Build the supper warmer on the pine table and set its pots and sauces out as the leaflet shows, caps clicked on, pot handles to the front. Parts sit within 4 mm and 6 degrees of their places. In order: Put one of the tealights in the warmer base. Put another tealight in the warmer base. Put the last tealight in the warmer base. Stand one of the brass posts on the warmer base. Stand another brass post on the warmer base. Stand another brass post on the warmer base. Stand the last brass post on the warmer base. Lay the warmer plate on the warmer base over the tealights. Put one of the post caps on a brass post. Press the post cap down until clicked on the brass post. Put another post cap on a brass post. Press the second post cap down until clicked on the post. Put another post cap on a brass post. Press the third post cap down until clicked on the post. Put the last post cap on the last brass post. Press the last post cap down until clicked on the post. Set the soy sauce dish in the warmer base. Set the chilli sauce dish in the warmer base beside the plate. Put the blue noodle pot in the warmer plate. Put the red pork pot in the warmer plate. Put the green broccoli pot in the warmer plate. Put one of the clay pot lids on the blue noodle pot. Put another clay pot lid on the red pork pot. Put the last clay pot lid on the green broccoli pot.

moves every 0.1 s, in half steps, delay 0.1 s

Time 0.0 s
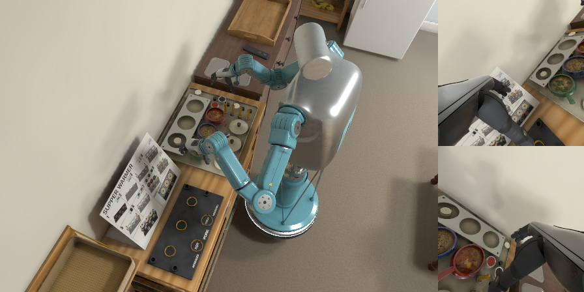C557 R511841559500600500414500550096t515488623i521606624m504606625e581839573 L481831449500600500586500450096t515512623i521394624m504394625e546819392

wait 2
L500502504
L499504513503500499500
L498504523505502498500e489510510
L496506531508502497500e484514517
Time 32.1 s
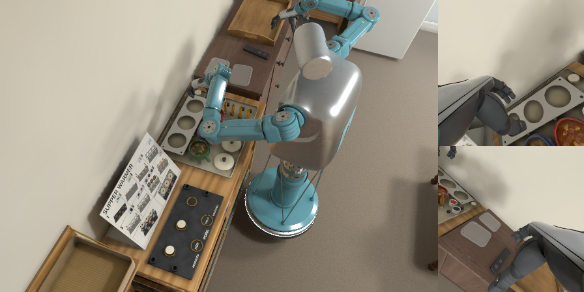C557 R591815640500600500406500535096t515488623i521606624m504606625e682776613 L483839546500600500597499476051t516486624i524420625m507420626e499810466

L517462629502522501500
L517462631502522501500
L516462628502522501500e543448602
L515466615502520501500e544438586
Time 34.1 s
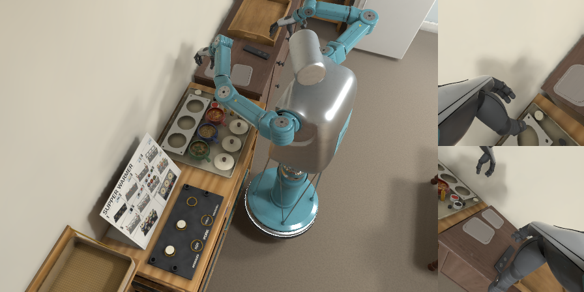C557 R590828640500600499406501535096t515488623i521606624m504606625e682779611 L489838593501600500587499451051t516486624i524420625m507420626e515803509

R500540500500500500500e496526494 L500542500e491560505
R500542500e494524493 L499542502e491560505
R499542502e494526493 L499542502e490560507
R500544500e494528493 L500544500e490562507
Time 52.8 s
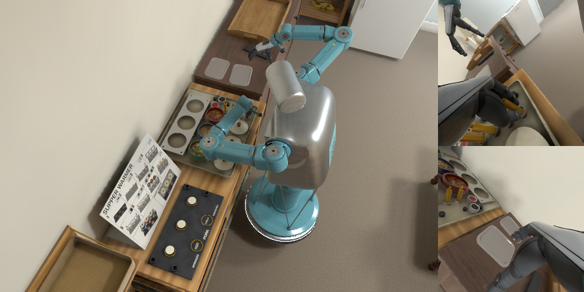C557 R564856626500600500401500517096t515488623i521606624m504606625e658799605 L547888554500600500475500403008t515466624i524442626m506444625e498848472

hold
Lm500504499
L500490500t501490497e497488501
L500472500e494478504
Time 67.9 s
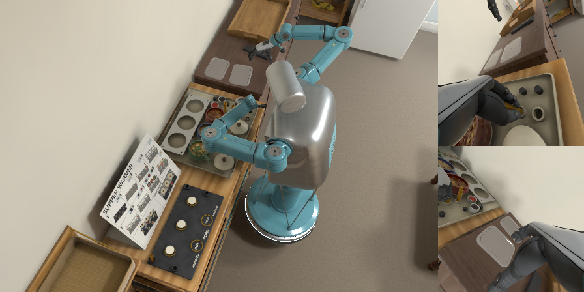C557 R565856626500600500401500517096t515488623i521606624m504606625e658799605 L537888557500600500535500406007t515465624i524447626m506440625e498840477

hold
L499482502
L499460502
L500428500
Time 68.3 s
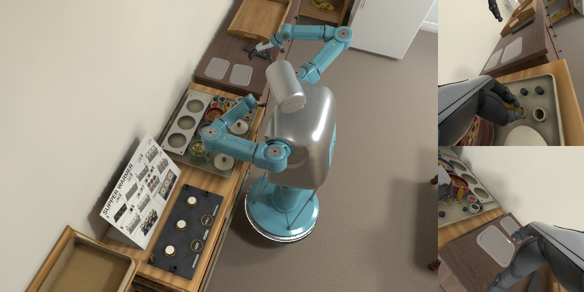C557 R564856626500600500401500517096t515488623i521606624m504606625e658799605 L537886558500600500536500407007t515465624i525447625m506440625e498839477

L497406497e492434503
L483394479500494500500t501491497m500506498e486420487
L465398457500486500500t501490496i498505498m500506497e480430462
L439434428500476500500t501488496m500507497e471462429
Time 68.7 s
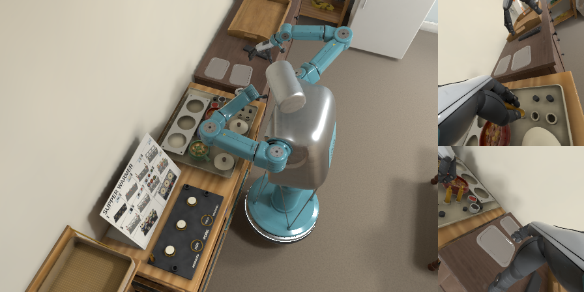C557 R565856626500600500401500517096t515488623i521606624m504606625e658800605 L535867555500600500538500407006t515465624i525447625m506440625e497828477

L418474405498468499500e466490403
L407500391498466499500e470502385
L406508388500464500500e477508375
L408512389500464500500e489512371
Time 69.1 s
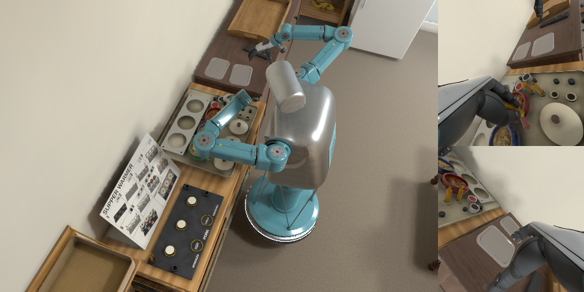C557 R564856626500600500401500517096t515488623i521606624m504606625e658799605 L518861535500600501557500418006t515465624i524447625m506440625e490823458

L407514391498464499500e500512372
L405512390497464501500e511510371
L408512389497464501500e521510373
L411510388498464499500e532508378
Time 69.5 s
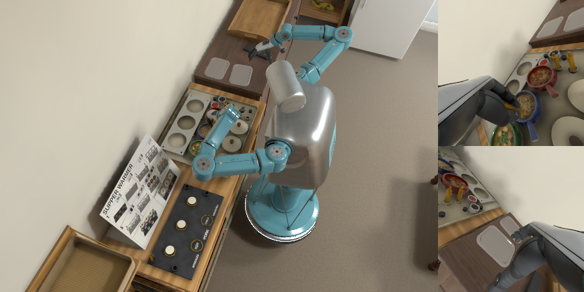C557 R564856626500600500401500517096t515488623i521606624m504606625e658799605 L499864512500600501576500435006t515465624i524447625m506440625e490826431

L413510387498464499500e541506387
L420510383500464500500e552504392
L429510377499464502500e561502396
L441510371499464502500e570500402
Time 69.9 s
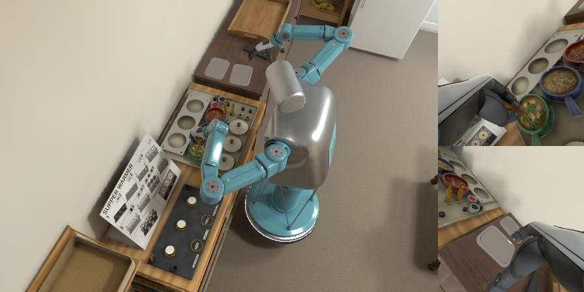C557 R564856626500600500401500517096t515488623i521606624m504606625e658800605 L484866491501600501589500454006t515465624i524447625m506440625e499827406

L449512366498462499500e577498405
L461512365498462499500e583496415
L471510363499462502500
L479510360499464502500
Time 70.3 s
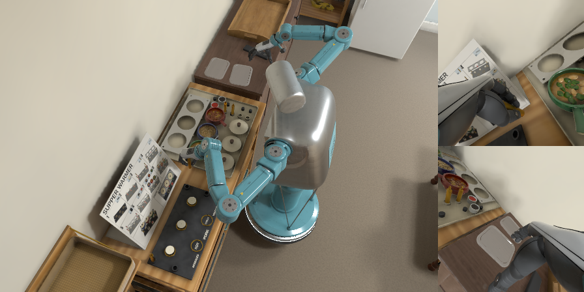C557 R564856626500600500401500517096t515488623i521606624m504606625e658799605 L472868460501600500598500482006t515465624i524447625m506440625e515827387

L484510358500464500500
L484510358498464499500
L486510359498464499500e586490461
L486510359500464500500
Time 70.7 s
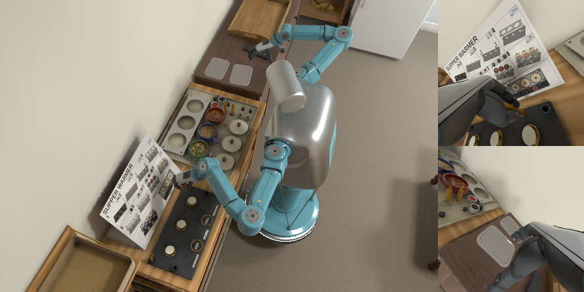C557 R564856626500600500401500517096t515488623i521606624m504606625e658799605 L469871430500600500600500508006t515465624i524447625m506440625e536824374

L484510358499464502500
L484510358497462501500
L486510359498464499500
L486510359500464500500e534500494
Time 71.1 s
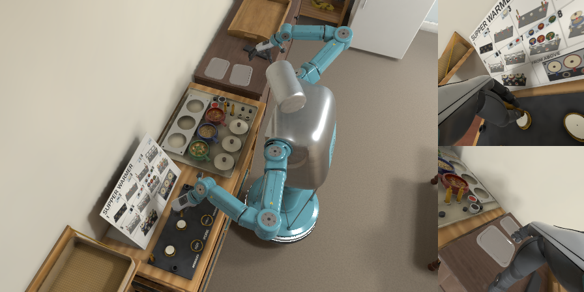C557 R565856626500600500401500517096t515488623i521606624m504606625e658799605 L466873401500600500594500534006t515465624i524447625m506440625e551822370

L486510359499464502500
L483508360499464502500t500489497
L484510363498464499500
L485512374498466499500
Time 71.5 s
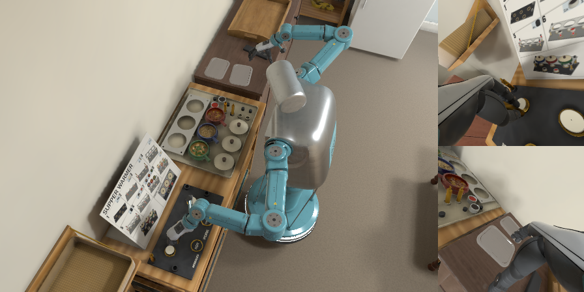C557 R565856626500600500401500517096t515488623i521606624m504606625e658799605 L464875371500600501582499557006t515465624i524447625m506440625e556821369

L488514393497472501500
L492520428497482501500
L494524460497490501500
L496518485
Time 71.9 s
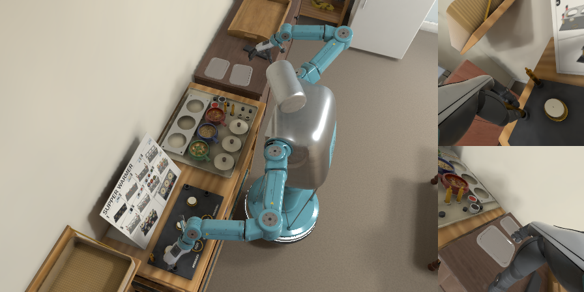C557 R564856626500600500401500517096t515488623i521606624m504606625e658799605 L462879351501600500571499571006t515465624i524447625m506440625e553821369

hold
L499500502500500500500
hold
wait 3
L502504501
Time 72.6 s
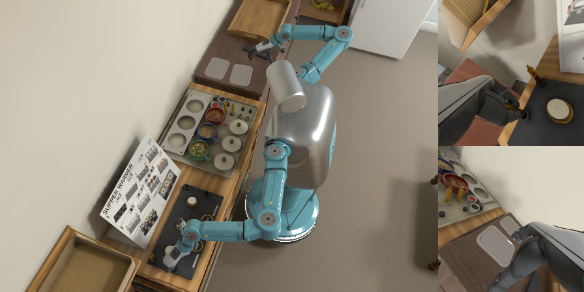C557 R564856626500600500401500517096t515488623i521606624m504606625e658799605 L462881350500600500570500571006t515465624i524447625m506440625e552822369

L502510501
L503512499
L500510500
L500510500
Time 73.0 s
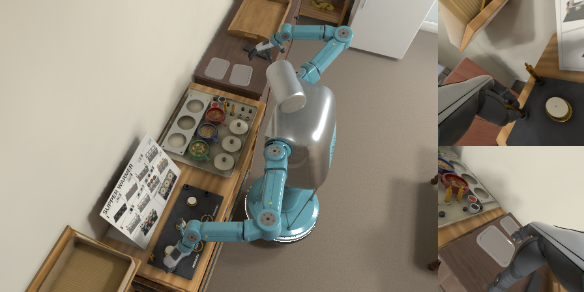C557 R564856626500600500401500517096t515488623i521606624m504606625e658799605 L462883350500600500570500571006t515465624i524447625m506440625e552822369

L500512500
L500512500
L500510500m500508496
L500510500
